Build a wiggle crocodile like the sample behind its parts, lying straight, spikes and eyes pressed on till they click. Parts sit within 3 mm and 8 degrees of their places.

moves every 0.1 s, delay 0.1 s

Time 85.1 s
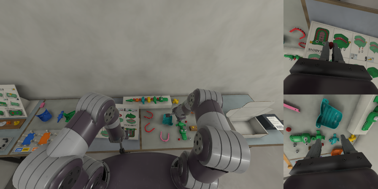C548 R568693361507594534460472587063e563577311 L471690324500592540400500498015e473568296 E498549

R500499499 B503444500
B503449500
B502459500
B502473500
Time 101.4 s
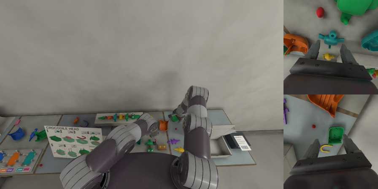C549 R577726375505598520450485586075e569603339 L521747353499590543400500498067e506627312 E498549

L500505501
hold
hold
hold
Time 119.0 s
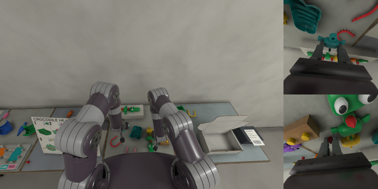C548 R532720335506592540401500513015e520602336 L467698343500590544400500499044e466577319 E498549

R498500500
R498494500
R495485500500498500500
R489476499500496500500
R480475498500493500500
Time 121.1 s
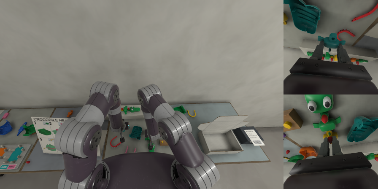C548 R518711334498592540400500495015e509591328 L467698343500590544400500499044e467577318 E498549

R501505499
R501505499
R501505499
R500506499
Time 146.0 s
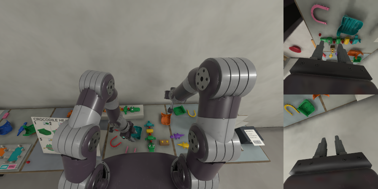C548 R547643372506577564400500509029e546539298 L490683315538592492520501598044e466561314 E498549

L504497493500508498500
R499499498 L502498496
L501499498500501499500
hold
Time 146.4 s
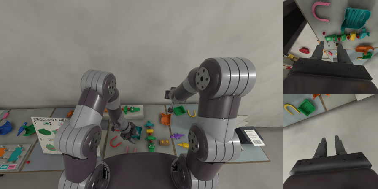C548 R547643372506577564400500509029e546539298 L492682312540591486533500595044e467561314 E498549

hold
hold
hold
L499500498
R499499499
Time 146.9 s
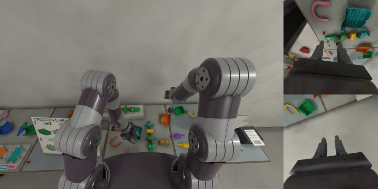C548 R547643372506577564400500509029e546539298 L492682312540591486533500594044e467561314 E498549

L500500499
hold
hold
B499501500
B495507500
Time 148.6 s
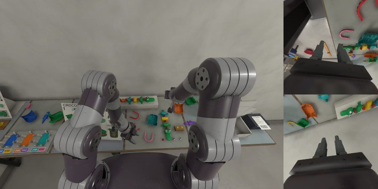C548 R548642373506576564400500509029e547539300 L493682313540590487533499594044e469561316 E498549

B500519500
B500528500
B500536500
B500542499
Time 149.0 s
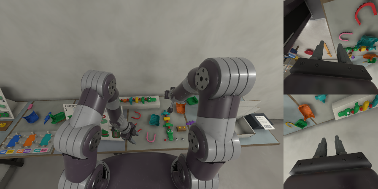C549 R546643372505577564400500509029e542539297 L491683312540591486533500594044e463561314 E498549

B500548499
B500553500
B500558500
B500562499
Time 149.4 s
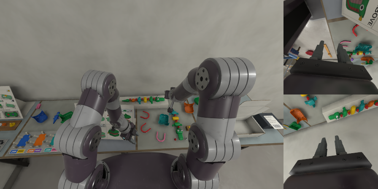C548 R547643373506577564400500509029e542539298 L492683312540591486533500594044e463561314 E498549

B500566499
B500569500
B500571500
B500571499
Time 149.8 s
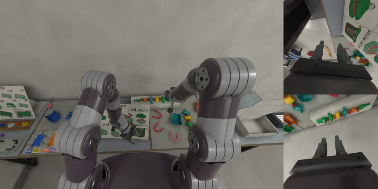C548 R547643372506577564400500509029e546539298 L492682312540591486533500594044e467561315 E498549

B500571499
B500571500
B500569500
B500567499
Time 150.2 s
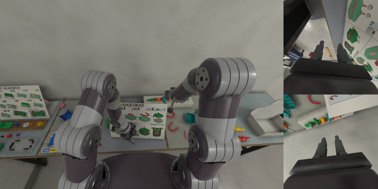C548 R547643372506577564400500509029e546539298 L492683312540591486533500594044e467561314 E498549

B500564499
B500560500
B500555500
B500549499
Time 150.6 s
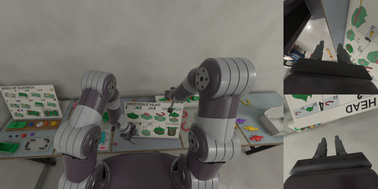C548 R547643372506577564400500509029e543539298 L492683312540590486533500594044e464561314 E498549

B500543499
B500537500
B500530500
B500522500
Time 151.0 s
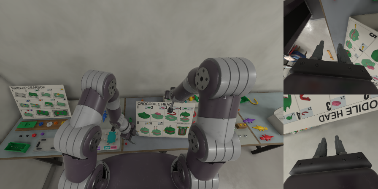C548 R547643372506577564400500509029e547539298 L492683312540590486533500594044e468561314 E498549

B500515500
B500507500
B504504500
B512508500
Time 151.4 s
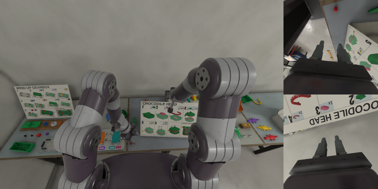C548 R547643372506577564400500509029e547539298 L493683312540590486533500594044e468561314 E498549

B523517500
B534525500
B542530499
B548534499
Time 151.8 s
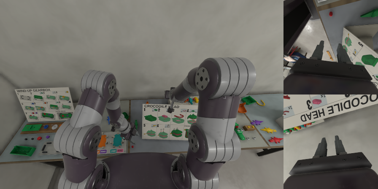C548 R546643373505576564400500509029e544539300 L491682313540591487533499594044e465561316 E498549

B550536500
B550536500
B547534500
B541530500
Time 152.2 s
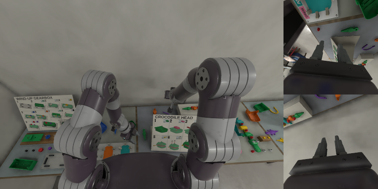C549 R547643372506577564400500509029e544539300 L492683312540591486533500594044e465561317 E498549

B533524500
B524517500
B513509500
hold
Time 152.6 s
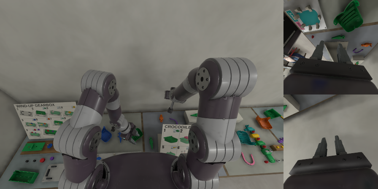C549 R548643371506577564400500509029e547539296 L493683311540590486533500594044e468561313 E498549

hold
hold
hold
hold
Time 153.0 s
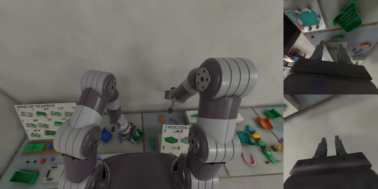C548 R547643372506577564400500509029e545539299 L492682312540591486533500594044e466561315 E498549

hold
hold
hold
L503501499500503500500
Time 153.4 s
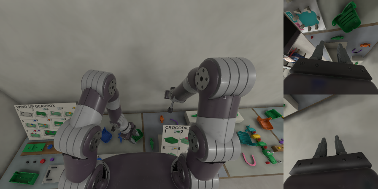C549 R547643372506577564400500509029e546539298 L492683312540591486533500594044e467561314 E498549

L506504500500506501500
L510508501501511501500
L514510501501515500500
L516511500500518500500
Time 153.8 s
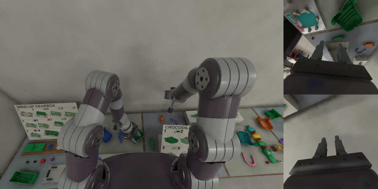C548 R547643373506577564400500509029e546539298 L495685312538591483542500591044e470563316 E498549

L517512500500519500500
L518513501500519500500
L518513502500519500500
L518514503500519500500
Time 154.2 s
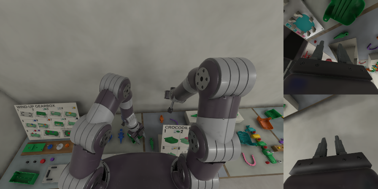C548 R547643372506577564400500509029e546539298 L502690313531591473565500576044e479569319 E498549

L517516503501519500500
L518517503501519500500
L518516504500519499500
L517516505500519499500
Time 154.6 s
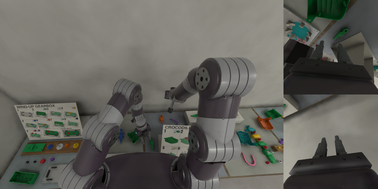C549 R547643372506577564400500509029e546539298 L509696314523591466583501556044e488577321 E498549

L516516506500519499500
L515515507500518500500
L513514507501516500500
L510510506501512499500
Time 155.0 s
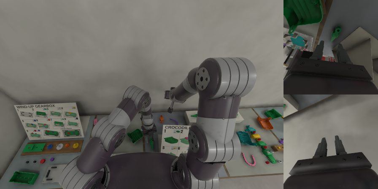C549 R547643372506577564400500509029e546539298 L516704317512591459595501530044e496587321 E498549

R499499499 L506506503500508499500
L502502501500504500500
L500500500
hold
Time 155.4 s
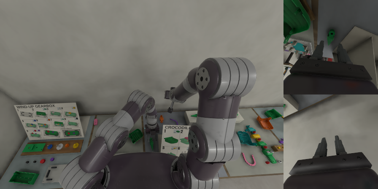C549 R547643372506577564400500509029e546539298 L520708319505591458599501514044e499593321 E498549

hold
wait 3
L498505496500501499500
L497511493500502499500
L498517492
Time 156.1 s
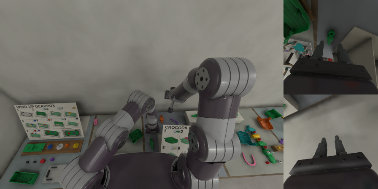C549 R547643372506577564400500509029e546539298 L520709319505591458599500513044e499593321 E498549

L499521491501501500500
L500519493
L499513495
L499506497
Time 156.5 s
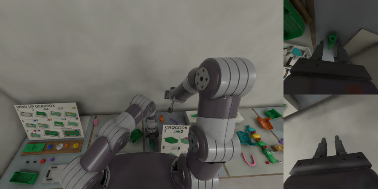C549 R547643372506577564400500509029e546539298 L520717316505591458599500511044e501600321 E498549

hold
hold
hold
hold
R499499499500500500522 L499500499500500500460
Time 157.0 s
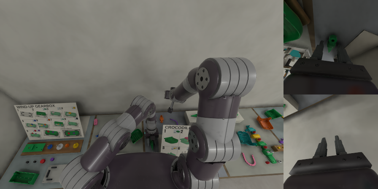C549 R547643372506577564400500509029e546539298 L519719315505591458599500511044e501601321 E498549

L499500499500500500460
L499499499500500500467
hold
L499495500
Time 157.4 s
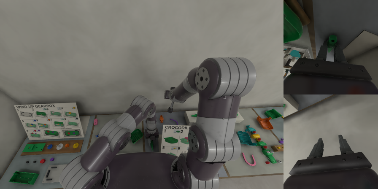C549 R547643372506577564400500509051e546539298 L519719315505591458599500511025e501601321 E498549

L498488501
L495480502500498500500
L491472501500495500500
L488470500500491500500
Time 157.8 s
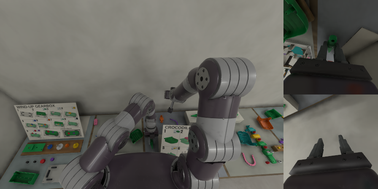C549 R547643372506577564400500509051e545539298 L518713316506591459599500514025e500597321 E498549

L485472498500486500500
R499503499499500500500 L483475497500482500500
R498512500497500500500 L482477496500481500500
R497525501495500500500 L482479496499481500500
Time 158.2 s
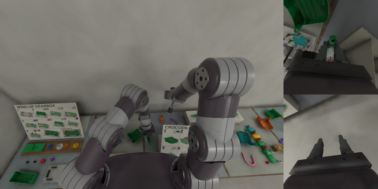C548 R547644373506577563400500509051e546540299 L513702316514591461595499532025e493583321 E498549

R496540502492500501500 L483481497499481500500
R496550502490500501500 L483485498500481501500
R497555500488500501500 L482488499501481502500
R497556497488501502500 L482491498501481502500
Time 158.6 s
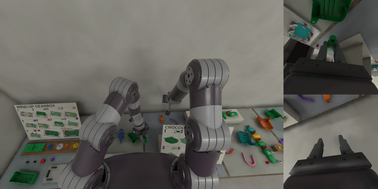C549 R546663374505585552400500509051e545548312 L505694315525591468579500561025e484574320 E498549

R497556495489501502500 L482492498501481501500
R497555492491501501500 L483491498500481500500
R497554490493501501500 L482491498500481500500
R497551489495500501500 L482492499500481500500
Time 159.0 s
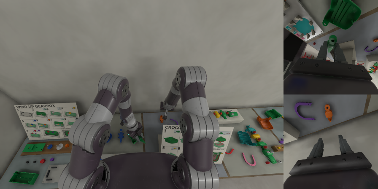C549 R545685372504592539401500510051e544565327 L499691315531592476561500579025e476569319 E498549

R498547488 L483492499500481499500
R499538489499500500500 L484492498499482499500
R499526492 L484492498499482499500
R499514495 L486493499499485498500
